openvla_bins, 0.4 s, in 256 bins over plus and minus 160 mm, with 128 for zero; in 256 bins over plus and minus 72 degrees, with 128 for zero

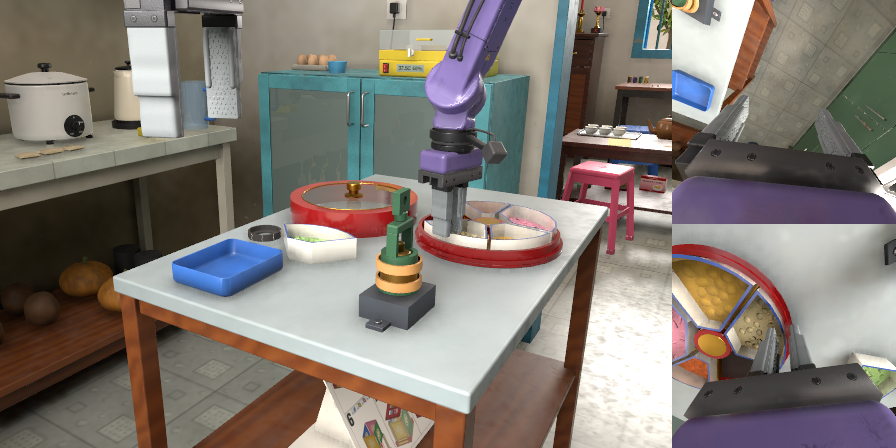R 175 3 926, 0 95 31, -76 20 -62, 19. L -109 -88 463, 0 95 31, -24 30 -92, 94. Base. Camera 339, 0 -95 -31

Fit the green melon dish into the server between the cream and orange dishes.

89 118 134 128 120 125 59 128 128 128 128 128 128 255 128 128 128
